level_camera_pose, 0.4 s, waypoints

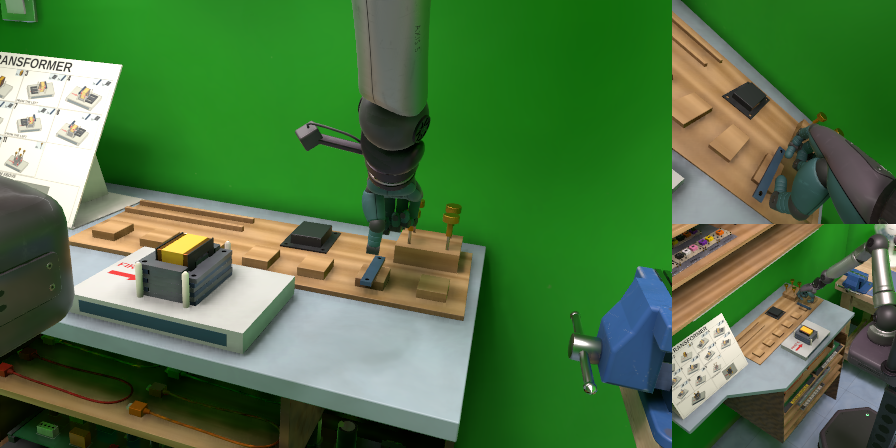R 76 298 722, 0 100 0, 19 0 98, 15, tips 17 26 107, 17 68 108, 6 43 74, -10 40 66, -21 39 60. Base. Camera 361, 2 34 94, 100 -6 0
R519574431500600500519500598015t500500500i500500500m500500500r500500500l500500500 B500500500

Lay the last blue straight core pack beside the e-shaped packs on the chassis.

R519575430500600500519500598015
